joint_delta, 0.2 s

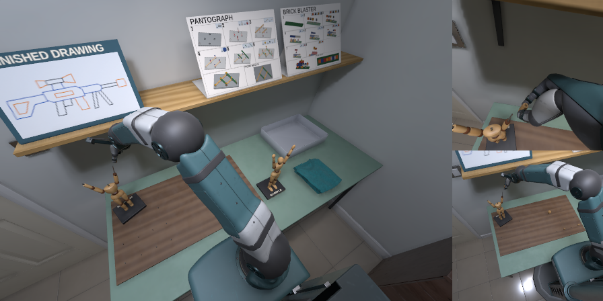R joints -27 37 85 19 52, 663 343 382, -2 52 -85, 96 -22 -16, 2, tips 15 34 124, 16 58 126, 7 45 62. Torso joints 755. Base. Head -28 47. Camera 11 136 947, 61 -32 -73, -46 -89 0

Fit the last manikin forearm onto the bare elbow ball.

R491509491497492498t501510497i501491497m500500500 B500500500
